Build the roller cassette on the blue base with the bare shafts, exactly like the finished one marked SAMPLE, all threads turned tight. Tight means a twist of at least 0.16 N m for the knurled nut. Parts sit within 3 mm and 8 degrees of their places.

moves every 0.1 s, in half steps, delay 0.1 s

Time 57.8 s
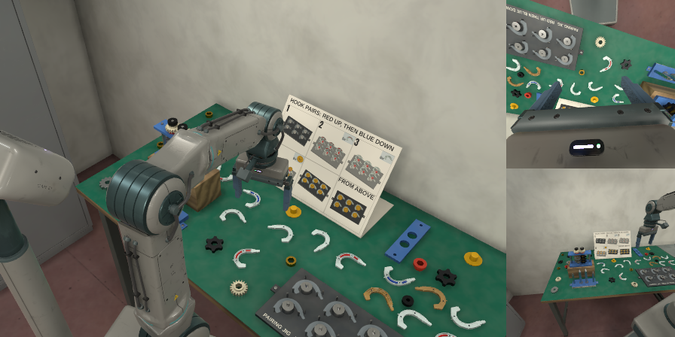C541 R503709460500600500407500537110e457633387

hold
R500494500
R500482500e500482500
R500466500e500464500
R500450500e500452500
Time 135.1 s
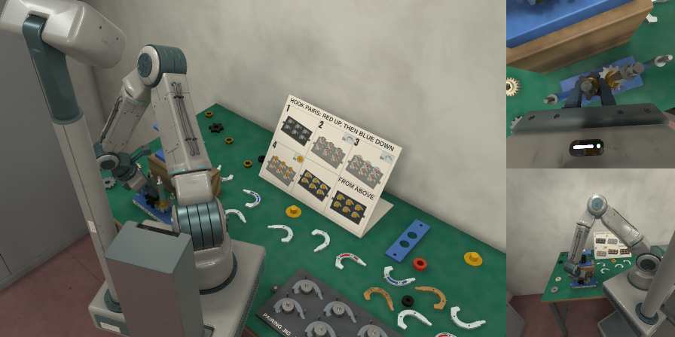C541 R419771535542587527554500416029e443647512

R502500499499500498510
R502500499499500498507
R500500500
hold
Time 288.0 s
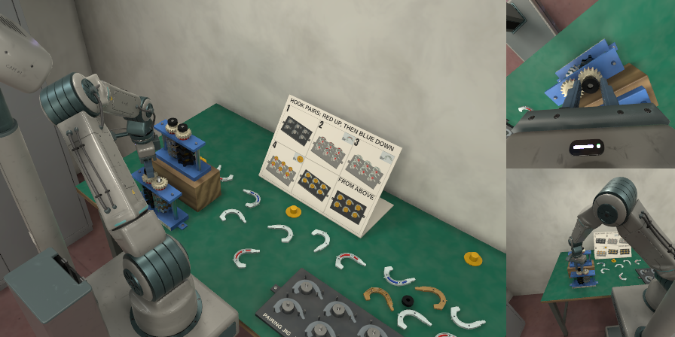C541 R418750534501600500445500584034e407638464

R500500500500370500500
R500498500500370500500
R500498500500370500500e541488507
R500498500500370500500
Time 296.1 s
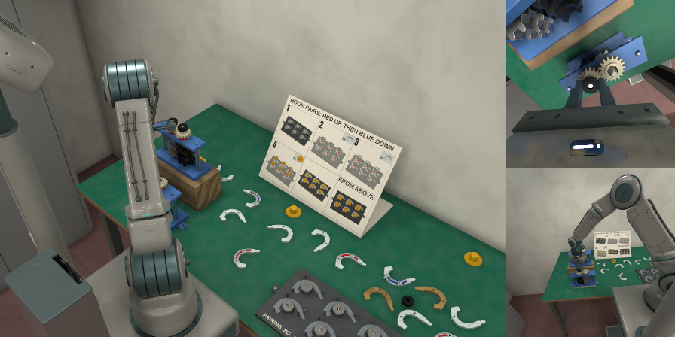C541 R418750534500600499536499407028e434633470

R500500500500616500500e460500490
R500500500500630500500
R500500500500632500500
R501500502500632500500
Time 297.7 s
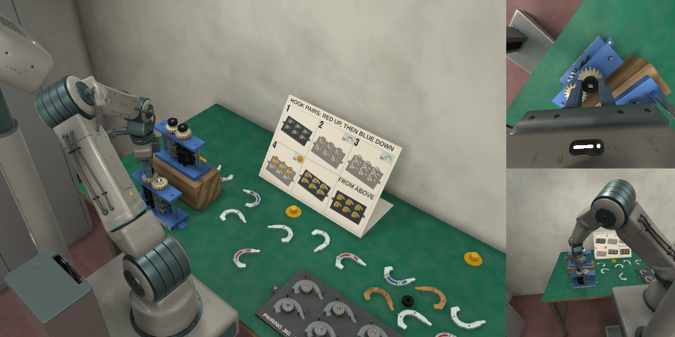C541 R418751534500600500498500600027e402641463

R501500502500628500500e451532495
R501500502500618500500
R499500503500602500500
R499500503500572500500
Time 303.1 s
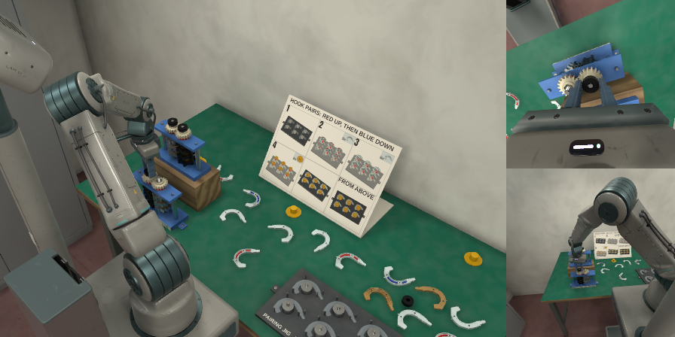C541 R418751534501600499450501587030e406639464

R498500501500518500492
hold
R498500501500500500504
hold
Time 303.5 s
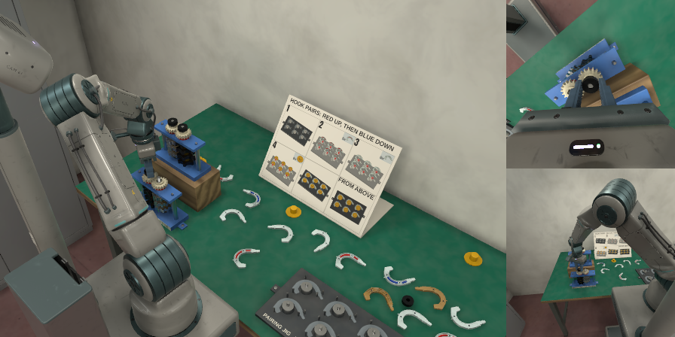C541 R418751534500600499466501594029e404640464

hold
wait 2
R498500501500500500510
R498500501500500500506
hold
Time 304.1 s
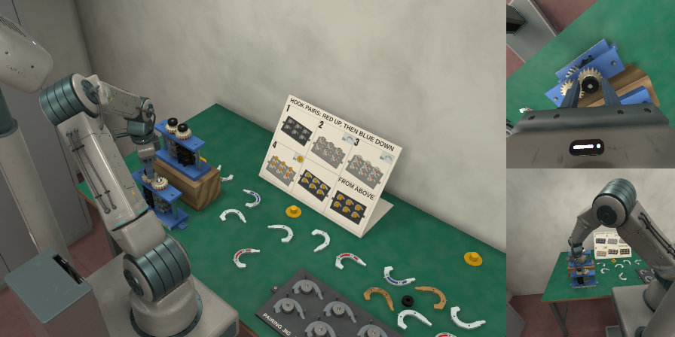C541 R418751534500600499467501594039e404640464

hold
hold
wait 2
R502476499
R507454496500498500500e505480477
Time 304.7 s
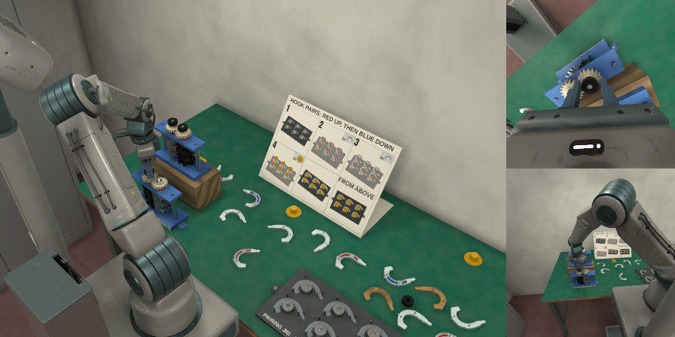C541 R418751534500600499466501594035e404640464

R534442484503492501500e521464468
R566452466500488500508
R595478453500484500500
R612506446500480500500
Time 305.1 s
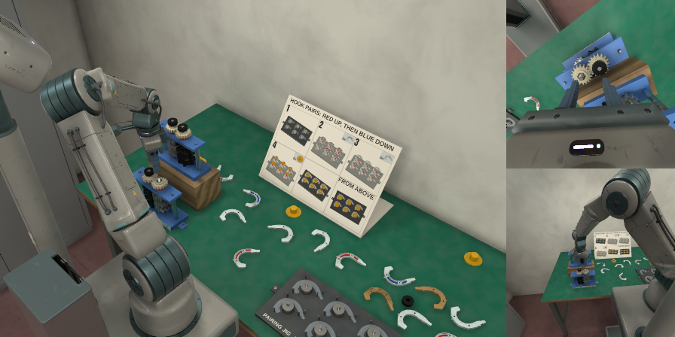C541 R426740530500600500461500592043e408634459

R616522441500478500500
R618524440500478500500
R619522442499478498500
R619522442499478498500e557488505
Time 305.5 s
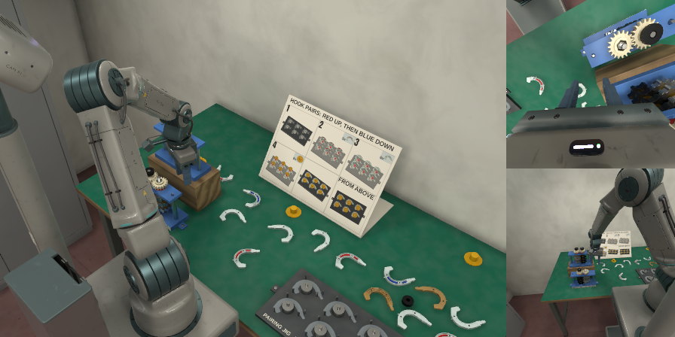C541 R449744518500600500448500585043e421628457

R617524443499478498500e558492509
R616524441500478500500e562494509
R618522440500478500500e568496511
R619522442500478500500e570500512
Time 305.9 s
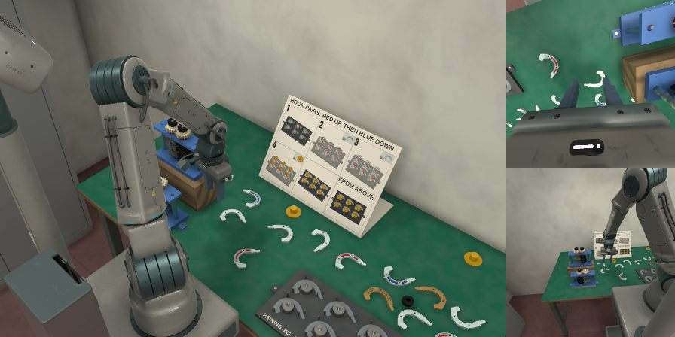C541 R473749506500600500435500576043e434626459

R619522442501478497500e574504514
R617524443499478498500e577508515
R618524440499478498500e578512514
R617524443500478500500e584516511
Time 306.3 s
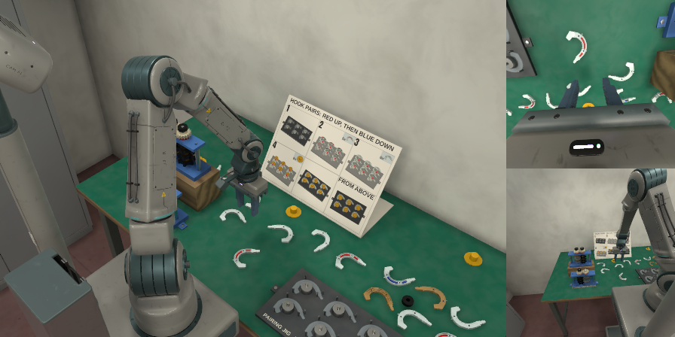C541 R499754493500600500423500564043e453627462

R617522443502478499500e586516508
R619522442502478499500
R618522440499476498500
R618524440499478498500
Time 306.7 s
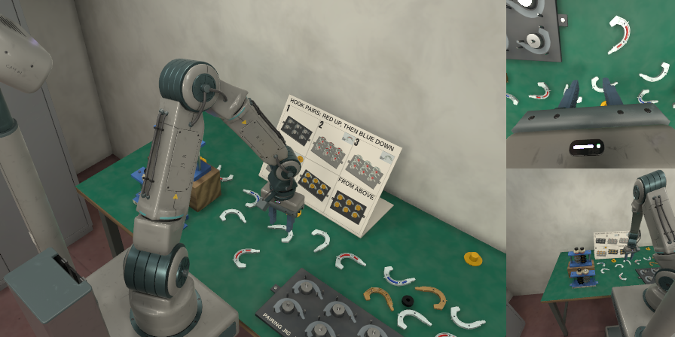C541 R522759481500600501414500551043e471631463

R617522443499478498500
R617522443500478500500
R617522443500478500500e587538484
R618524440502478499500e586542482
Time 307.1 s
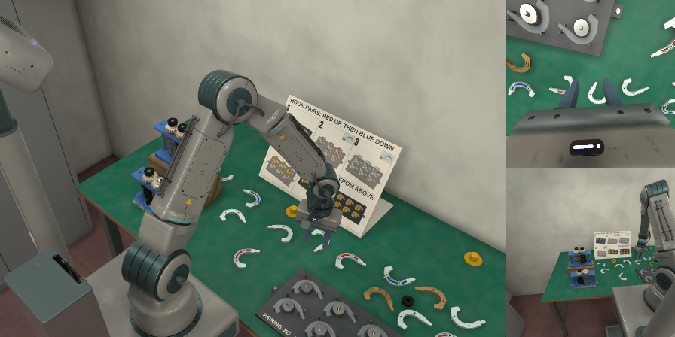C541 R543763471500600500408499539043e485636461

R618524440501478497500e584546479
R618522440499478498500
R617522443499478498500
R617522443500478500500
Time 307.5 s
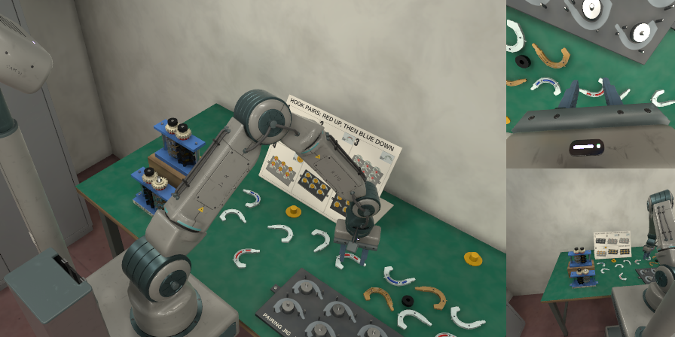C541 R566768459500600500403500524043e502645457

R617524443502478499500
R617524443502478499500
R605522447501480497500
R590522455499484498500e554566470
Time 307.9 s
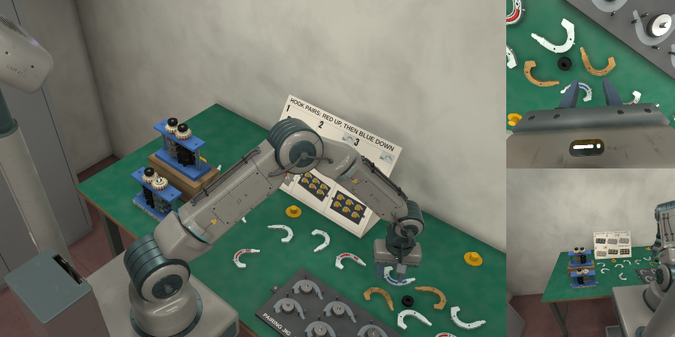C541 R589773448499600501400499509043e519657448

R562524471499490498500
R534526484500494500500
R512516493
hold
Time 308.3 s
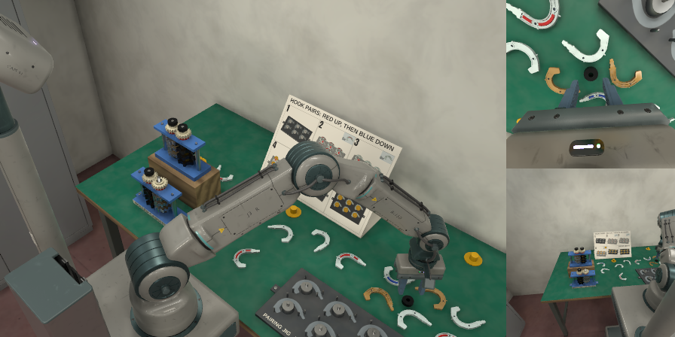C541 R600777442499600500400499502043e527668443

hold
hold
R500500500
R499512498
R495530496499500498500
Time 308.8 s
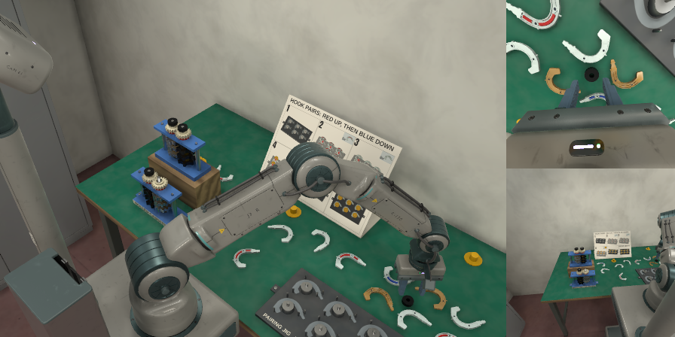C541 R600778442500600500400500502043e528669443

R494544494
R497544495
R499532498
hold
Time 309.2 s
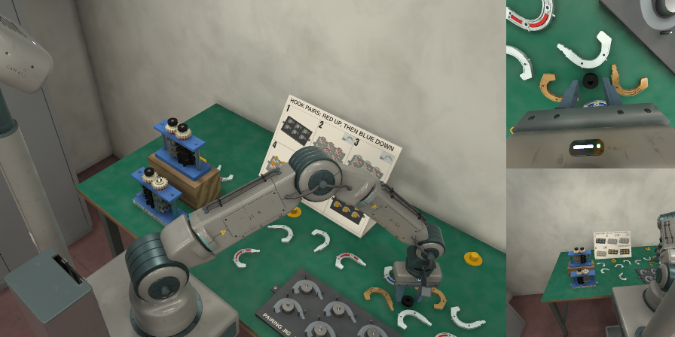C541 R600785441500600500400500502043e529672443

R500502500
hold
R500500500500500500460
R500502500500500500460
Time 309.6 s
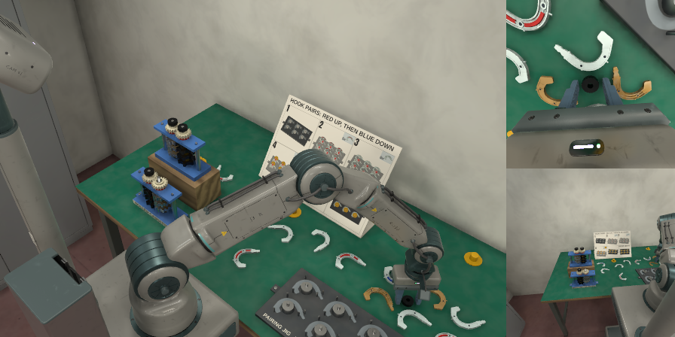C541 R600787441500600500400500502042e530674443

R500502500500500500471
hold
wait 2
R500478500
R495452503500498500500
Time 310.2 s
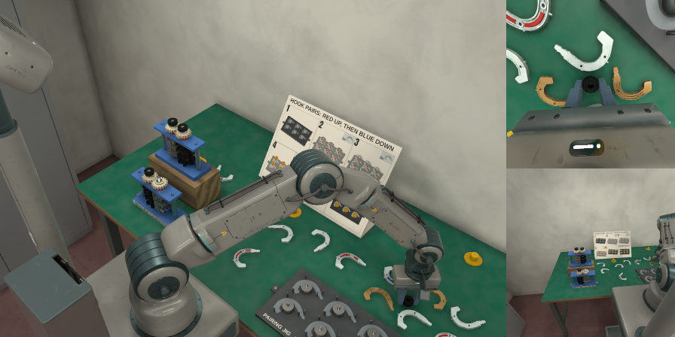C541 R600787441500600500400500502029e530674443

R469428515500488500500
R437426527500478500500
R408440544500466500500e436410524
R390460553500458500500
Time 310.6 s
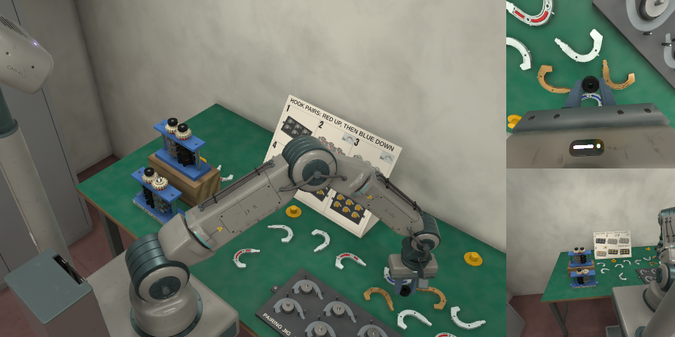C541 R592774444501600500400501493029e521658445

R379474557498452501500
R379476557498452501500
R379476557501452502500
R379476557501454502500
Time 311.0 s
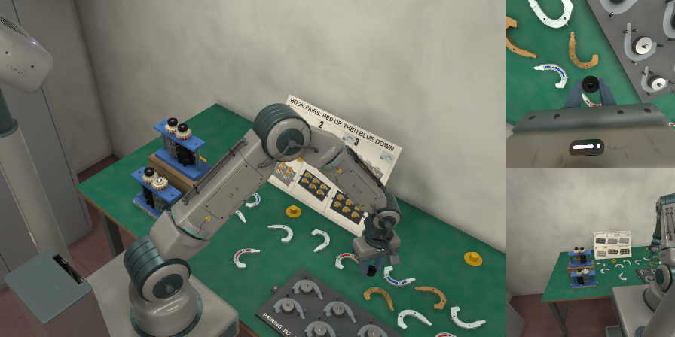C541 R571769454501600500406501465029e510646448

R378476556500454500500
R378476556498454501500e426452511
R379476557498452501500e426456511
R380476556499452503500e429460507
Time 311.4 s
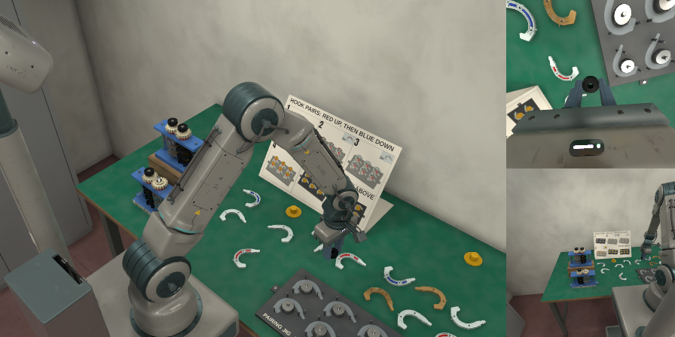C541 R547764466501600501422501437029e496635449

R380474556501454502500
R380476556500454500500
R380476556500454500500
R379476557500452500500
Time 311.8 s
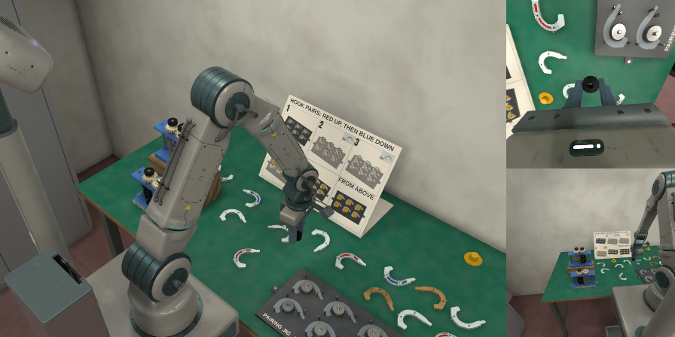C541 R520758479501600500451501413029e478626449

R379474555501452502500
R379476555500454500500
R380476556498454501500
R379476557498454501500
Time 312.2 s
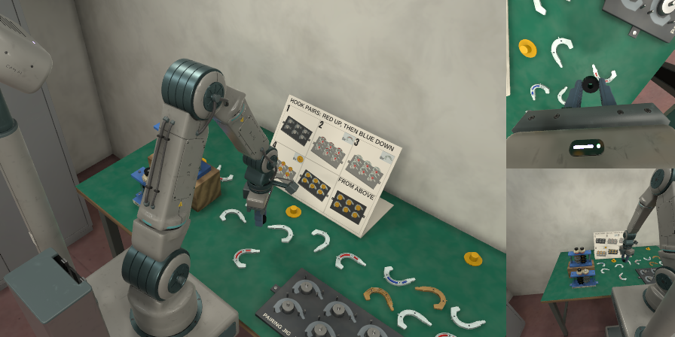C541 R499754488501600501477501403029e469623448

R379476557501452502500e448492501
R380476556501454502500
R380474556501454502500
R380474556500454500500
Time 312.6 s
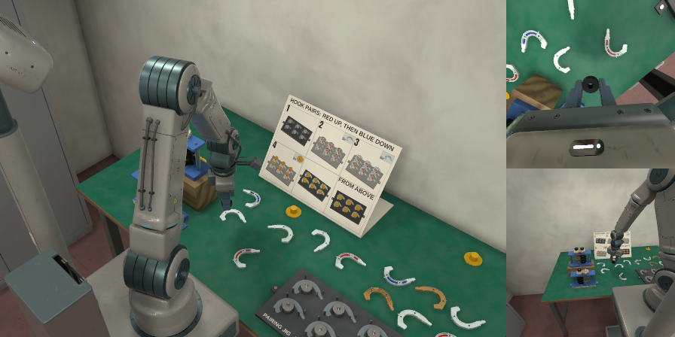C541 R475749500500600500510500400029e458621449

R379476555500452500500
R379476557500452500500
R380476556501454502500
R382476555501454502500
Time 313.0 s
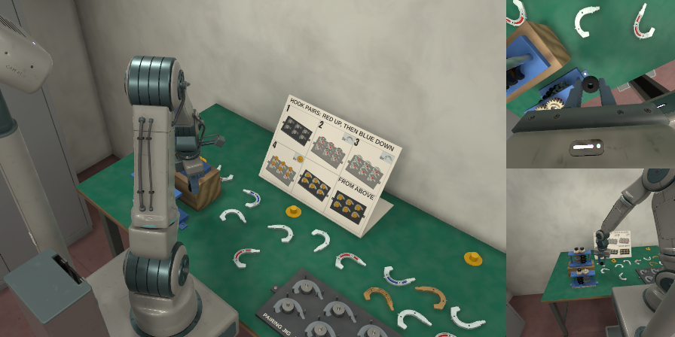C541 R451744512501600500541500409029e451621451

R391480551501458502500
R404484546500462500500e469516531
R435498531500474500500
R461510517500486500500
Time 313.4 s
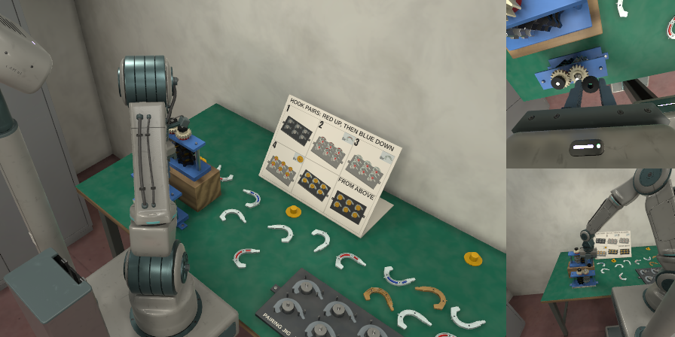C541 R429740522500600500566500425029e446624457

R486512508501494502500
hold
R500500500
hold
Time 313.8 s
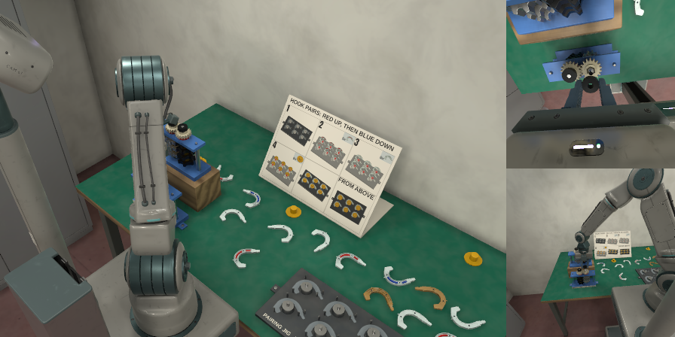C541 R424742525500600501571501430029e444626460

hold
R507506505
R514512508497500499500
R514516508
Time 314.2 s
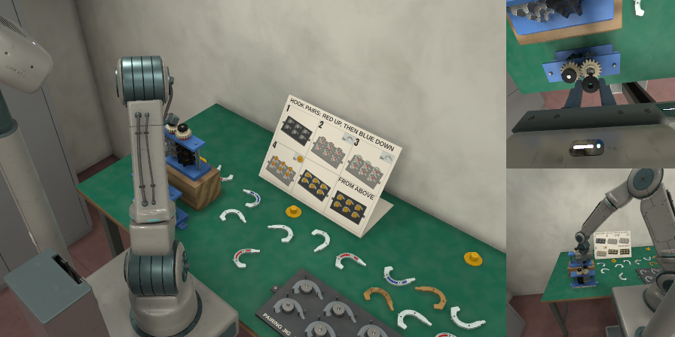C541 R425743525500600501571501430029e444626460

R506518503
R502518499
R499518498
R500518500
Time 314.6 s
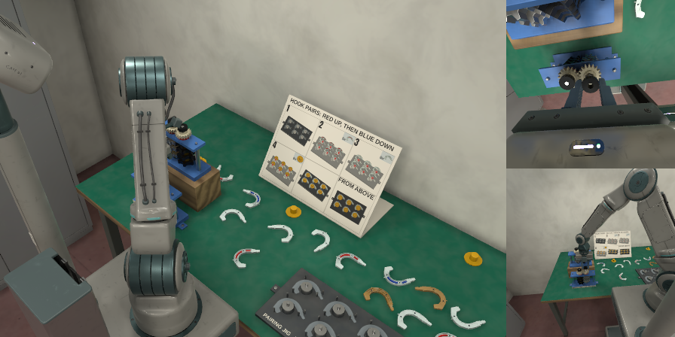C541 R426746526500600499571500430029e445628463

R500518500
hold
R501504497
hold
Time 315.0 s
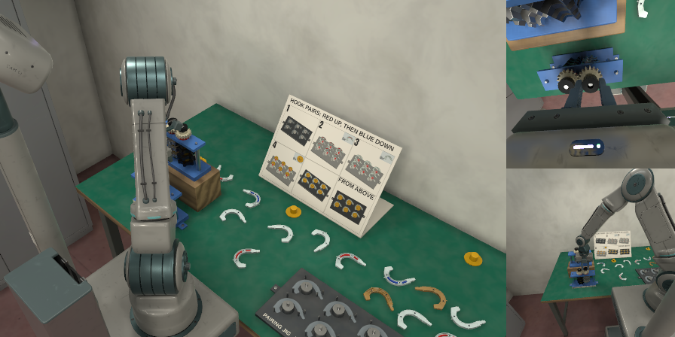C541 R426749526500600500571500430029e445629465

hold
R500500500500500500500
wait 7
R499502498500528500504
R499502498500558500500
R499502498500592500500
R499504498500614500500
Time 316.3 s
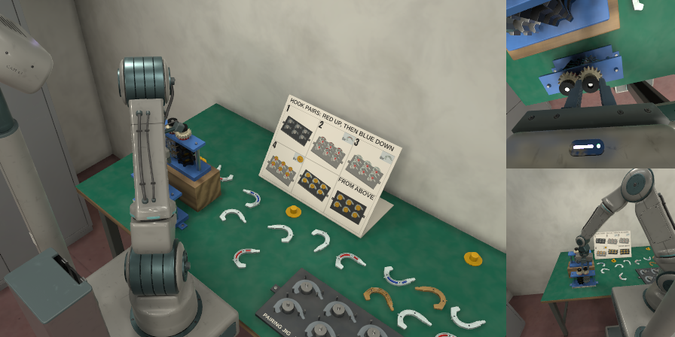C541 R426749526500600500557500418029e443629465

R500504500499626498500
R500504500499628498500
R500504500500628500500e456502494
R500504500500628500500
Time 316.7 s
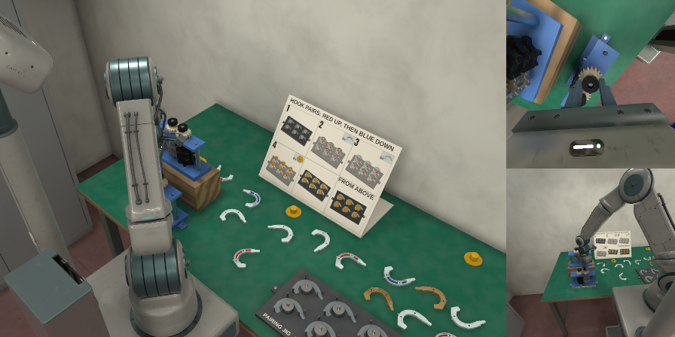C541 R426749526501600500480500402029e437629464

R502504499500630500500
R502504499500630500500
R502504499500630500500
R502504499500628500500
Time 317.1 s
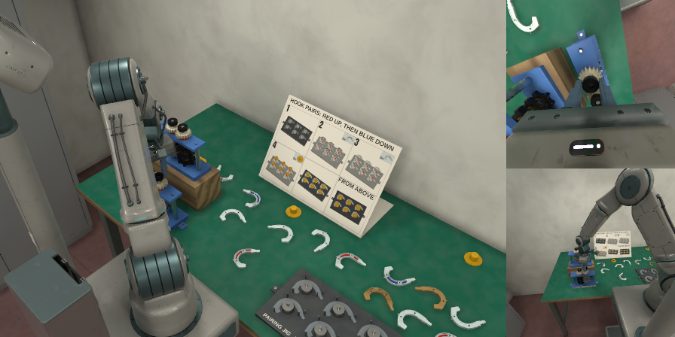C541 R426749526501600500407501464029e427629462

R502504499498628501500e457510496
R504504498498628501500
R504504498500630500500
R504504498500630500500
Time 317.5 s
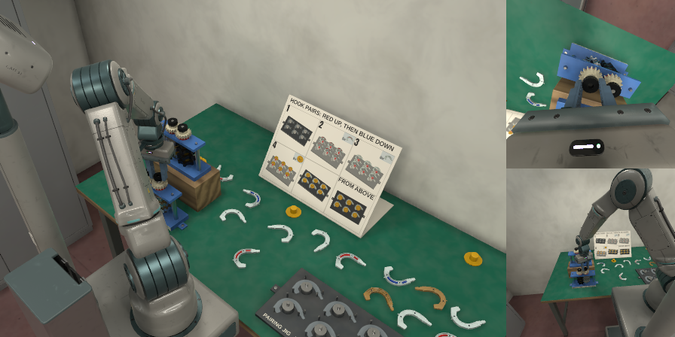C541 R426749526500600499408500539029e421631462

R504504498499630498500
R504504498499628498500e450518496
R503504496500628500500
R503504496500630500500
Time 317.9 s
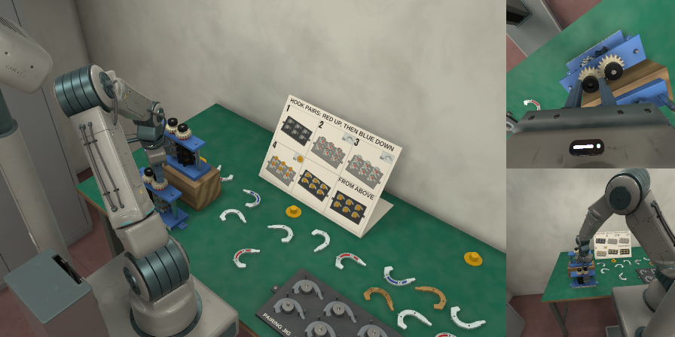C541 R426749526500600499472501596029e413633460

R503504496500630500500
R503504496499628498500e446528498
R503504496497616499500
R503504496500600500500
